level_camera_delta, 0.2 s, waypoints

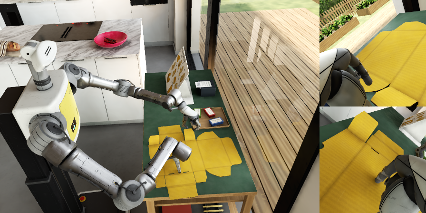R 34 1133 941, 1 100 2, -12 -2 99, 76, tips 8 -13 132, 15 109 135, 6 47 80, -11 44 72. L 141 1093 1161, 4 98 -17, -91 10 40, 26, tips 15 -20 122, 17 -79 124, 7 -47 81, -11 -44 71. Base. Camera 1967, -3 61 79, 100 5 0

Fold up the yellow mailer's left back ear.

R499514498497500500484t501508502i501488502m500500500r500500500 L500500508499500500489t502490500i500500500m500500500r500500500 B500500500
